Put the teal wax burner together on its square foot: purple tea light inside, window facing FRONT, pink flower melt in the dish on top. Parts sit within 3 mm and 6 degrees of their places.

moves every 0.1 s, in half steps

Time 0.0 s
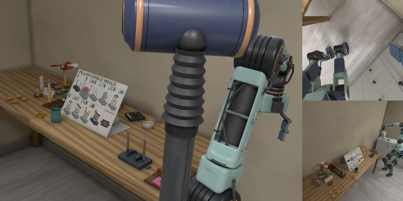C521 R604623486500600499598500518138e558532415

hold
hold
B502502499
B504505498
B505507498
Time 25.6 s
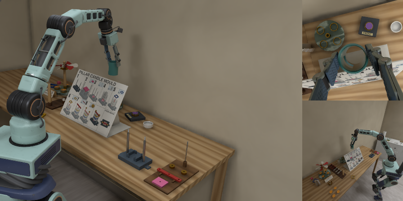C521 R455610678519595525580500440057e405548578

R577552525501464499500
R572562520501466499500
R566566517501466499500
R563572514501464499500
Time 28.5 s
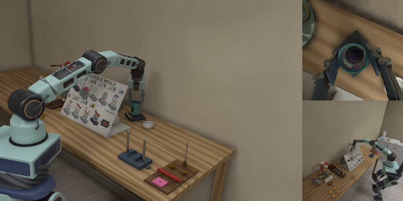C521 R487672684501595532600500496057e438588590

R500510500
R500510500
R500510500
R500508500
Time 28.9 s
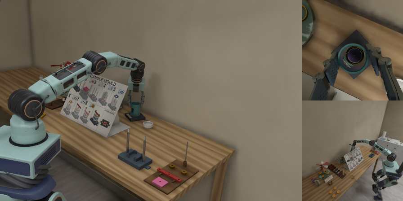C521 R487674684501595533600500496057e438589590

R500506500
hold
hold
R499502499500500500515
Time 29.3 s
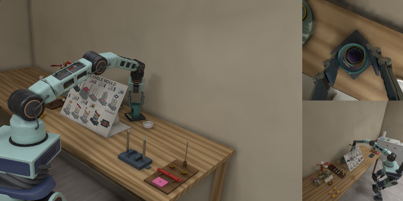C521 R487675685501595533600500496057e438589591

hold
R501500499
hold
hold
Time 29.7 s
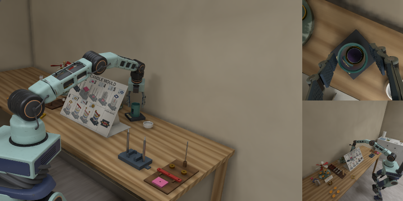C521 R487675684501595533600500496072e439589590

R500488500
R500470500
R506450497
R514440492
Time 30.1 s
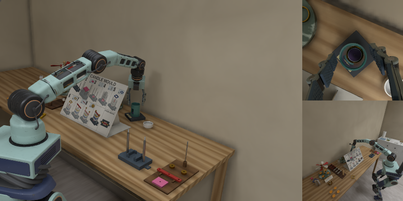C521 R488669684501595533600500496072e438587590

R532448475
R546466455
R555490436500502500500
R551512423500504500513
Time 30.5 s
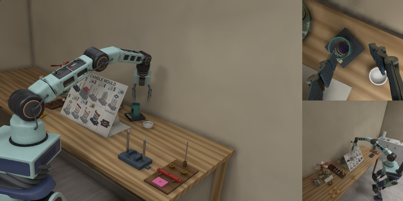C521 R496661675502594533600500496072e442582584

R545532417
R538546421500502500500
R531560434
R523564449500502500500
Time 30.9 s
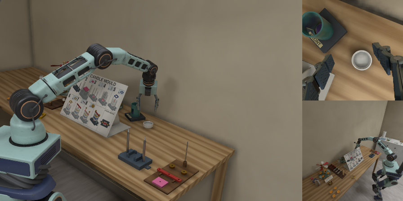C521 R504669660502594533600500494085e447577574

R515556469
R507540487
R501522499
R501508499
